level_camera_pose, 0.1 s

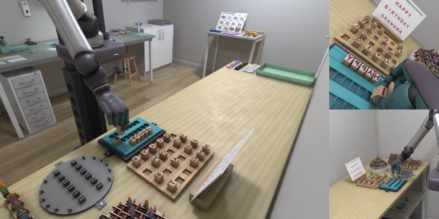R -150 415 575, 0 100 0, 78 1 -63, 6, tips 15 32 124, 16 62 125, 7 45 63, -10 43 56, -22 42 51. Camera 503, 1 51 86, 100 -2 0
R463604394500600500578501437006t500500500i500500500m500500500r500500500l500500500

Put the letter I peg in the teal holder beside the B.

R463607394500600500577499436000t505537481i507464480
